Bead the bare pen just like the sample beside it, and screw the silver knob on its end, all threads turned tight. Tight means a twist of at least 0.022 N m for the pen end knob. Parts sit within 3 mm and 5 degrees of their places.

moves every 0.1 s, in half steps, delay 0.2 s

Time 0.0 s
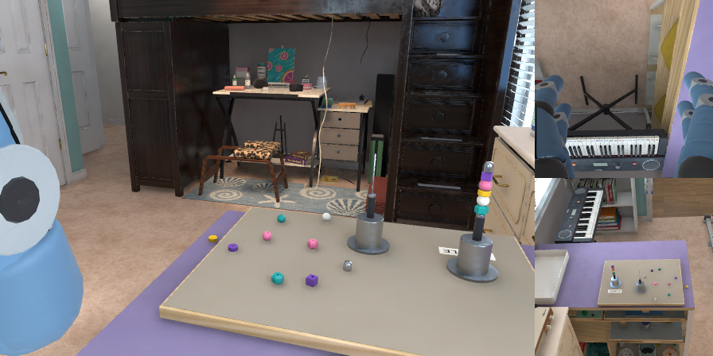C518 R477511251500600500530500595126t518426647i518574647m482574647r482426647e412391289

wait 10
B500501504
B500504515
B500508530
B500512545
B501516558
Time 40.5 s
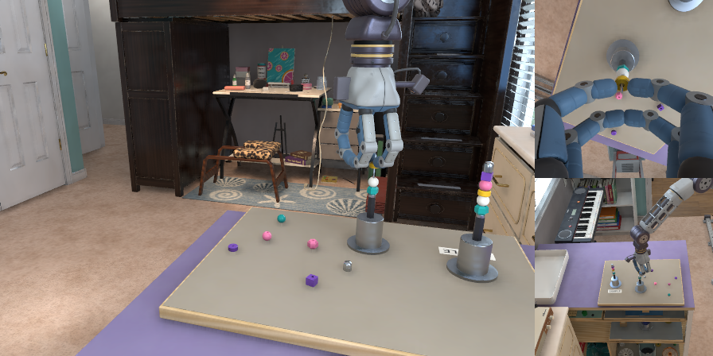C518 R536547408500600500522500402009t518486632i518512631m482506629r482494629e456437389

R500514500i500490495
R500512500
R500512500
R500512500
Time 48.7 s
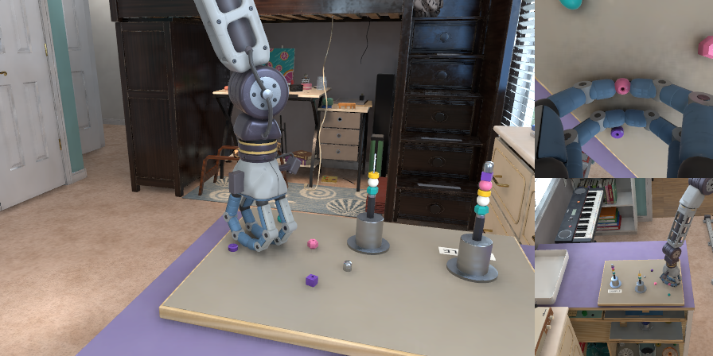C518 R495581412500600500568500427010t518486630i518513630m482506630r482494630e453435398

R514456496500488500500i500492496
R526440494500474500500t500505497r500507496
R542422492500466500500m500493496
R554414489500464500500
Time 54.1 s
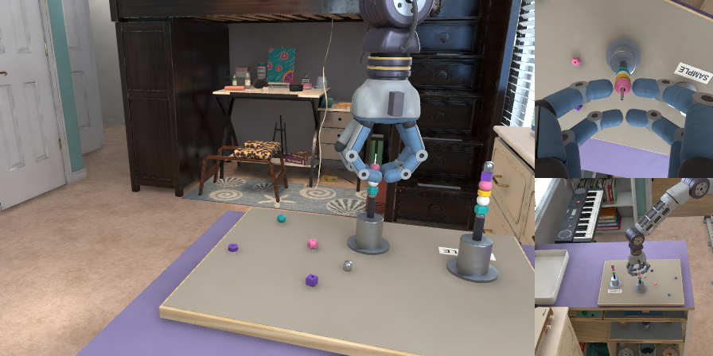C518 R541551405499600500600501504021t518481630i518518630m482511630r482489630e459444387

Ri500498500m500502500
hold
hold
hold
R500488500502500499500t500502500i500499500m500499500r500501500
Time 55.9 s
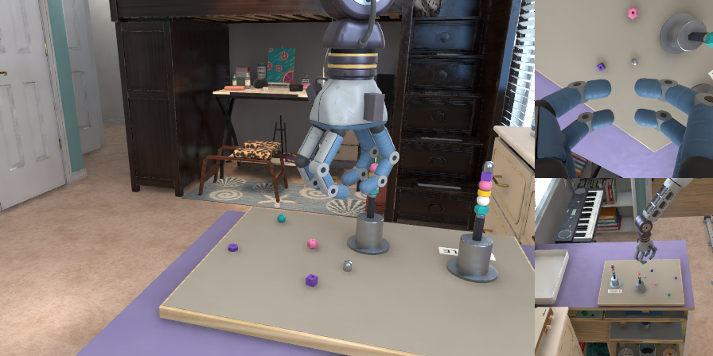C518 R523553383501600501585499552022t518481630i518518630m482519630r482481630e454426375

R482582481500468500500
R487572486500470500500
R493556492500470500500
R496538498500470500500
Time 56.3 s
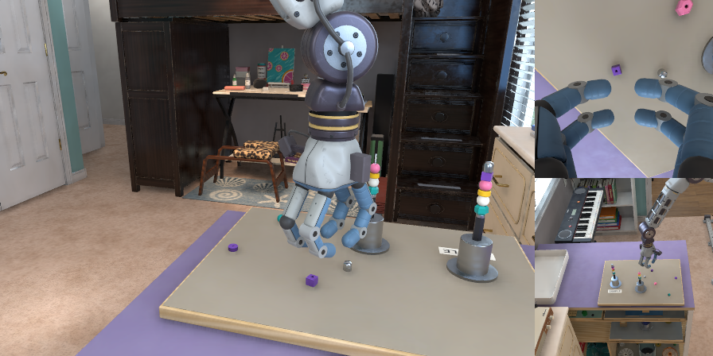C518 R518570378500600501572499570022t518481630i518518630m482519630r482481630e458435373

R500520500500480500500
hold
hold
hold
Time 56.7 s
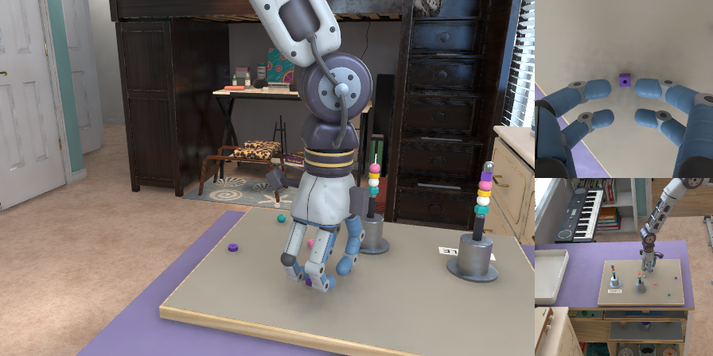C518 R517577377500600501559499581022t518481630i518518630m482519630r482481630e460439373

R500502500
R503506501
R504510500
R504512500
R500512500
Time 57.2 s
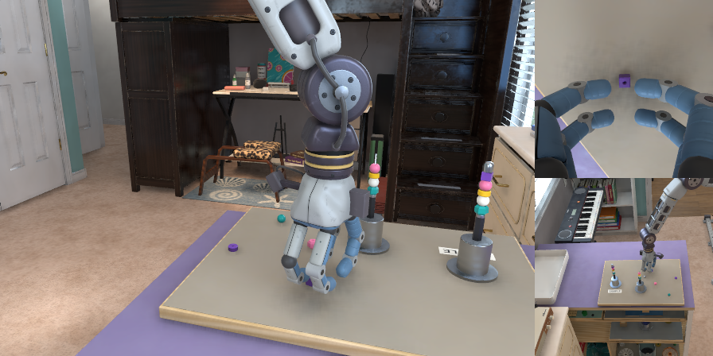C518 R518577377500600501559499581022t518481630i518518630m482519630r482481630e460441373

R498512501
R500512500
R500514500
R500512500
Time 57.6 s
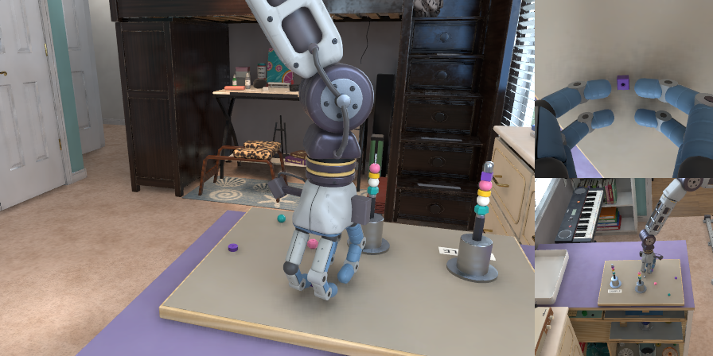C518 R518579377500600501559499581022t518481630i518518630m482519630r482481630e461442373

R500512500
R500500500
Rt500500501
hold
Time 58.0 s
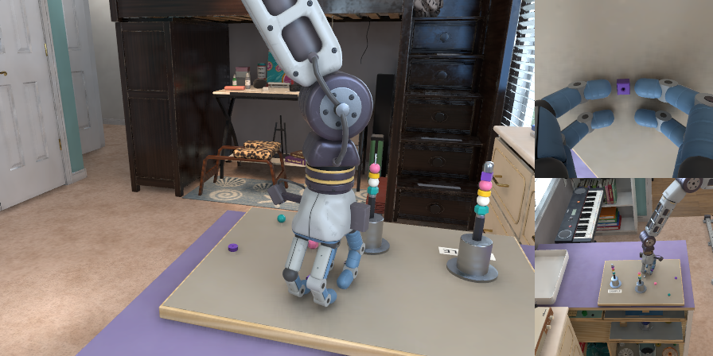C518 R518582377500600501559499581022t518481630i518518630m482519630r482481630e461444373

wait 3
Rt500501500
Rt500504500i500496500m500496500r500504500
Rt500505500m500495500r500505500
Ri500495500
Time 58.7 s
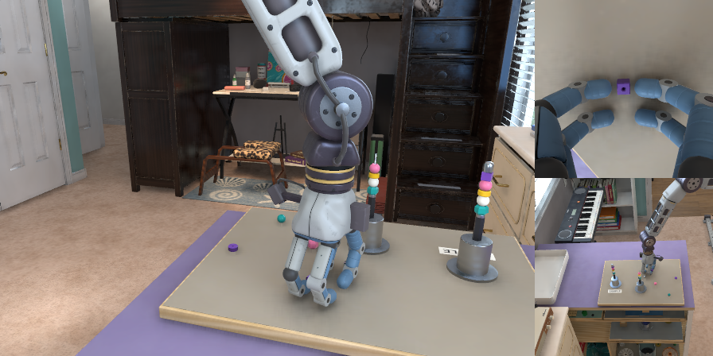C518 R518581377500600501559499581020t518482631i518518630m482519630r482481630e461444373

Rt500503500i500495500m500495500r500505500
Rt500503500i500495500m500495500r500505500
Rt500503500i500495500m500495500r500505500
Rt500499500i500501500m500495500r500505500
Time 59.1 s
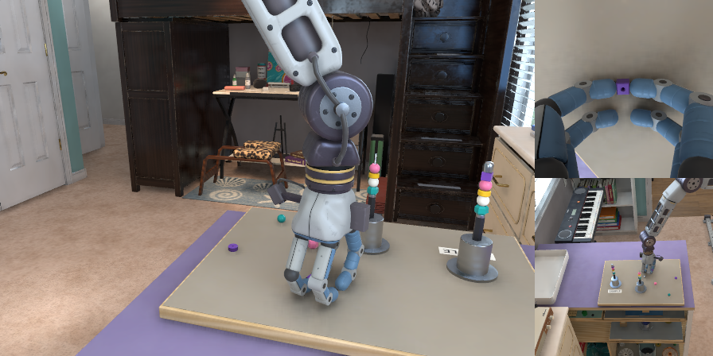C518 R518581377500600501559499581011t518486631i518513630m482514630r482486630e461444373

Ri500501500m500495500r500505500
Rm500495500r500505500
Rt500501500i500499500m500498500r500502500
Rt500504499i500496498m500497498r500502498
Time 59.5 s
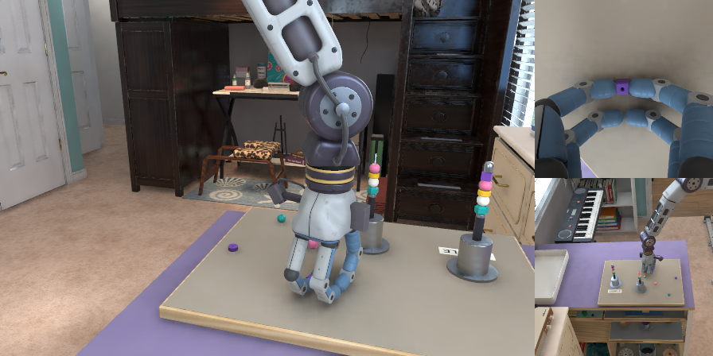C518 R518581377500600501559499581011t518486631i518513631m482508631r482492630e461444373

Rt500506497i500492496m500494496r500505496
Rt500507497i500490495m500492495r500508495
Rm500493496r500507496
R502492499498500501500
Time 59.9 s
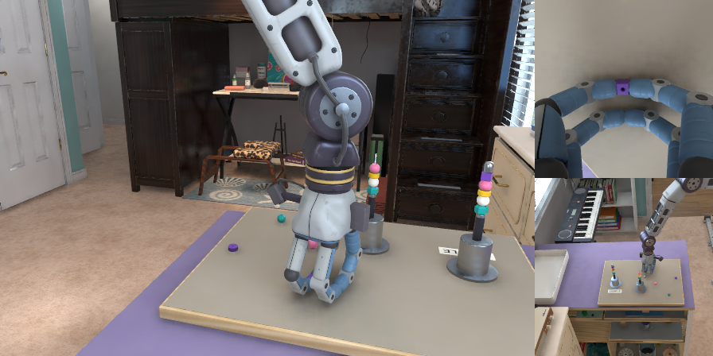C518 R518581377500600501559499581008t518487630i518511630m482506630r482494629e461444373

R503480501
R506460506498492501500
R510444513500482500500
R518426522500474500500
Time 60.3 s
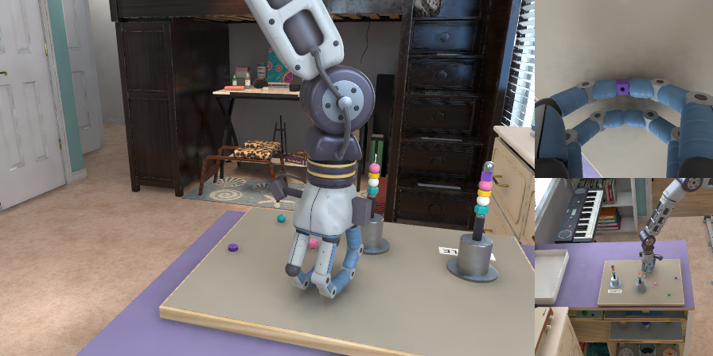C518 R518579377500600500559500581007t518488630i518511630m482506629r482494629e461443373

R527412530500472500500
R534406538500472500500
R537408543500472500500
R543414549500472500500
